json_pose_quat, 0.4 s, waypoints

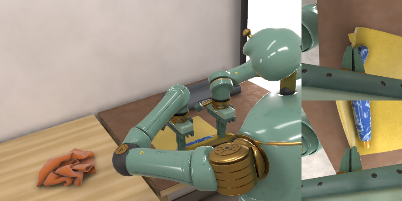R 411 -95 909, 0 0 -100, 97 -25 0, 2. L 457 69 910, 0 0 -100, 97 -25 0, 2. Base. Camera -315 771 1653, 71 -54 -46, -64 -76 -10
{"right": {"position": [0.411, -0.095, 0.909], "rotation": [0.000, -0.790, -0.613, 0.001], "gripper": 0.002}, "left": {"position": [0.457, 0.069, 0.910], "rotation": [0.002, 0.792, 0.610, 0.001], "gripper": 0.002}, "base": [0.000, 0.000, 0.000]}

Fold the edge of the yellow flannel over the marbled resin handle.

{"right": {"position": [0.463, -0.109, 0.908], "rotation": [-0.001, -0.791, -0.612, 0.003], "gripper": 0.000}, "left": {"position": [0.509, 0.054, 0.910], "rotation": [0.004, 0.793, 0.609, 0.001], "gripper": 0.000}}
